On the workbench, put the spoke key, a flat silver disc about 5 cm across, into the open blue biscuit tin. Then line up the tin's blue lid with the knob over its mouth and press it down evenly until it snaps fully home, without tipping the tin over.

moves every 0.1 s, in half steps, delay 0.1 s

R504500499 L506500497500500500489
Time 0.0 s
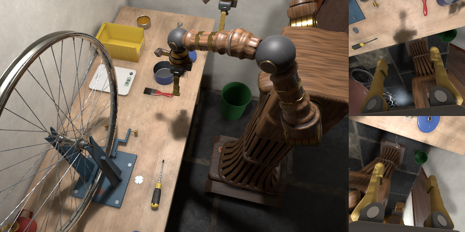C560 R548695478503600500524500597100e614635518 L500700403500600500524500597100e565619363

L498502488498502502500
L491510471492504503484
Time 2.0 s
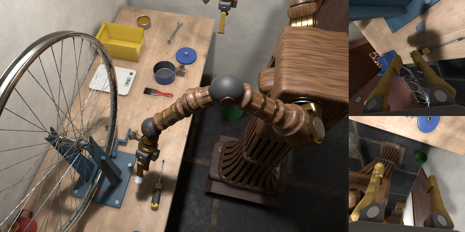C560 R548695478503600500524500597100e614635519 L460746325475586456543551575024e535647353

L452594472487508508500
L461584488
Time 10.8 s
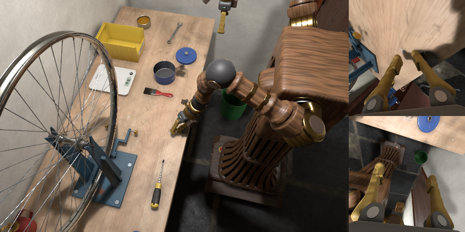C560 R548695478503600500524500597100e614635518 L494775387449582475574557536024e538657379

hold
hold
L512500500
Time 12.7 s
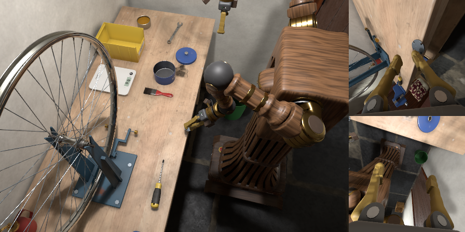C560 R548695478503600500524500597100e614635518 L511769390422561491560579514024e535666381

L535522502498530533500e484600513
L525530502498530533500e496598525
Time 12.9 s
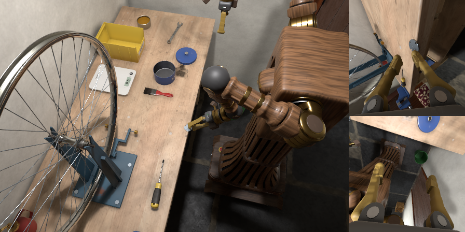C560 R548695478503600500524500597100e614635518 L514770390415553499553584508024e534675382

L514532502498530533500e505592528
L501530504497526531500
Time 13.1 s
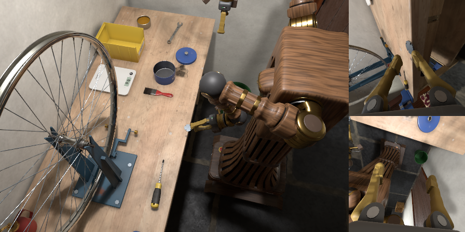C560 R548695478503600500524500597100e614635518 L516773390411545507545589502024e534684386

L491524506497524527500
L483514507498522523500
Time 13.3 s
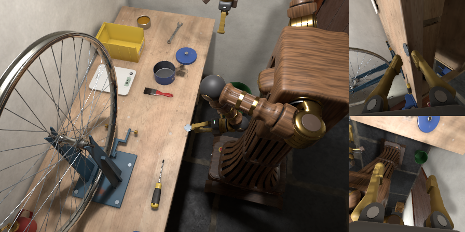C560 R548695478503600500524500597100e614635518 L515776391408536514536593498024e536691388

L483504507497518519500
L485498505498512513500
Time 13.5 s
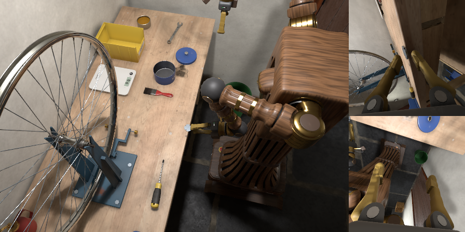C560 R548695478503600500524500597100e614635518 L513777392407530520529595495024e536694389

L489498504
L494498501
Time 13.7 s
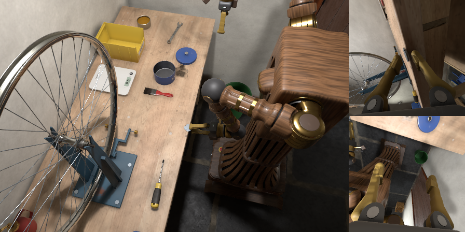C560 R548695478503600500524500597100e614635518 L512777392406526523526596493024e537694389

hold
hold
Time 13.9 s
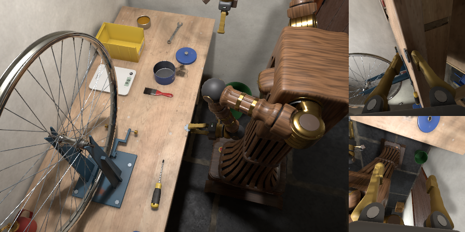C560 R548695478503600500524500597100e614635518 L511777393406526523525597493024e537694389

hold
hold
hold
L504500497
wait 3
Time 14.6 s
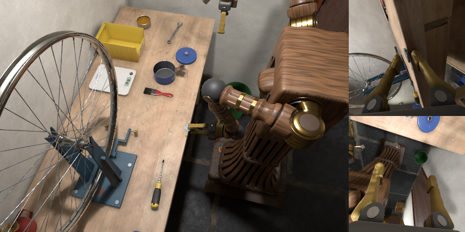C560 R548695478503600500524500597100e614635518 L511777392406526523525596493024e537694389

hold
L502500500500500500476
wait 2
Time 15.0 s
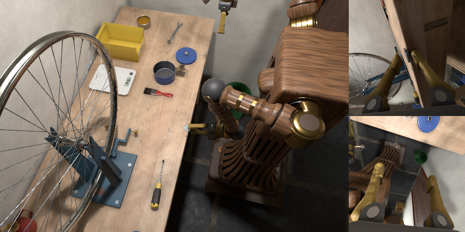C560 R548695478503600500524500597100e614635518 L511777392406526523525596493020e537694389

hold
hold
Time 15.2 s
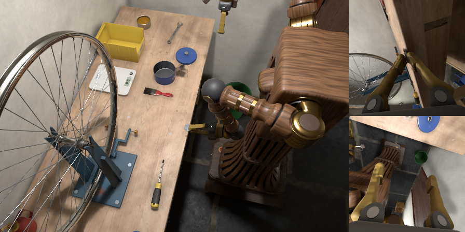C560 R548695478503600500524500597100e614635518 L511777392406526523525596493004e537694389

hold
L502498500
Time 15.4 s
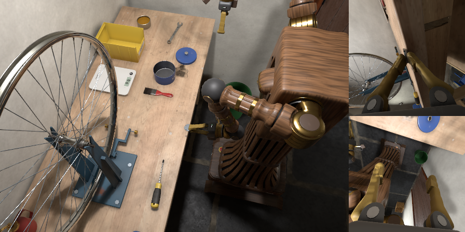C560 R548695478503600500524500597100e614635518 L511777392406526523525597493004e537694389

L500484500
L496466503
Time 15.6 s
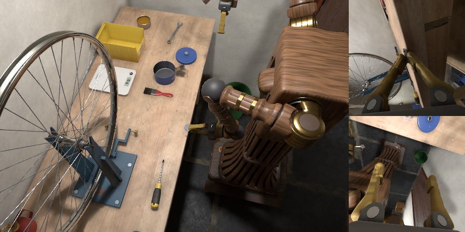C560 R548695478503600500524500597100e614635518 L511777392406526523525596493004e537693389

L486444515499500496500
L476432528498500490500e490394477
